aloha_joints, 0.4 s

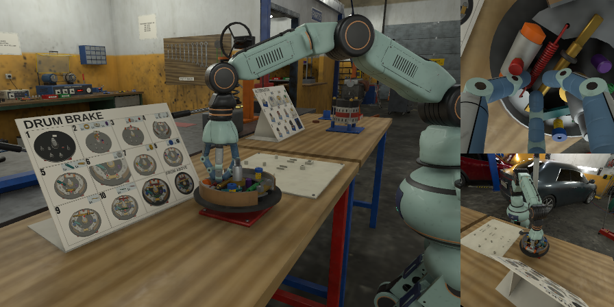R joints -43 50 57 -5 66 -135, 477 451 85, 2 3 -100, -100 0 -2, 18, tips 0 -17 146, 14 7 145, -15 7 146. Torso joints 289. Base. Camera 36 1131 355, 50 -83 -25, -86 -51 -1
[-0.747, 0.875, 0.989, -0.081, 1.156, -2.364, 0.12, 0.000, -0.017, 0.146, 0.014, 0.007, 0.145, -0.015, 0.007, 0.146, 0.289, 0.000, 0.000, 0.000]

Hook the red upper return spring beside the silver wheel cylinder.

[-0.746, 0.880, 0.983, -0.080, 1.159, -2.365, 0.19, 0.000, -0.018, 0.147, 0.020, 0.012, 0.148, -0.020, 0.012, 0.148, 0.289, 0.000, 0.000, 0.000]
